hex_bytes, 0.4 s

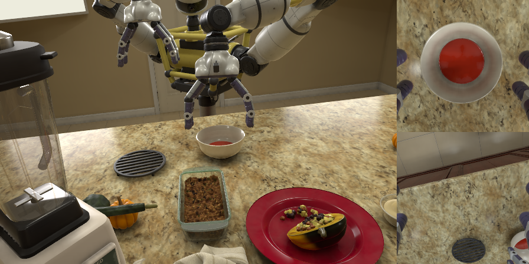R -232 275 1375, 0 100 0, 100 0 -8, 202, tips 29 -117 235, 29 116 235, -29 116 235, -29 -116 235. L 40 435 1021, -2 96 -27, -100 0 8, 183, tips 29 104 234, 29 -104 234, -29 -104 234, -29 104 235. Camera 557, -3 42 91, 100 7 0

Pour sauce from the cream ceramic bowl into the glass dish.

8008008008008008000008008008008008008008008008008008008007B77F4A3B8008008002718007AB7FA8008477FC8008477FC8007C7801
